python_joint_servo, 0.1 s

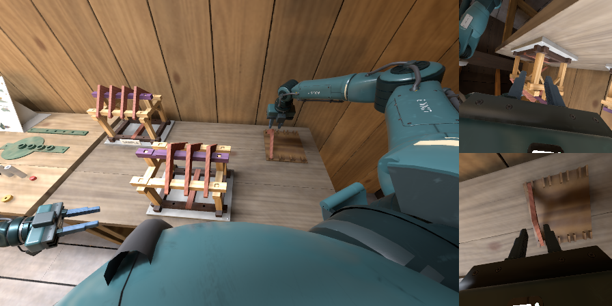R joints 95 59 -121 71 -90 55 45, 547 -487 154, 23 -13 -97, -50 -87 0, 32. L joints 56 63 -89 73 -22 68 63, 434 275 132, 0 -91 -41, 100 0 0, 38. Torso joints 473. Base. Head -25 48. Camera 101 -33 619, 61 -28 -74, -42 -91 0
right.servo_j([1.663, 1.027, -2.114, 1.247, -1.566, 0.954, 0.783])
right.gripper.move(0.032)
left.servo_j([0.982, 1.097, -1.557, 1.265, -0.383, 1.190, 1.099])
left.gripper.move(0.038)
torso.move(0.473)
base.move(0.000, 0.000, 0.000)
head.move(-0.438, 0.839)

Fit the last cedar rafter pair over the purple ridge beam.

right.servo_j([1.662, 1.025, -2.114, 1.245, -1.567, 0.952, 0.785])
head.move(-0.437, 0.839)
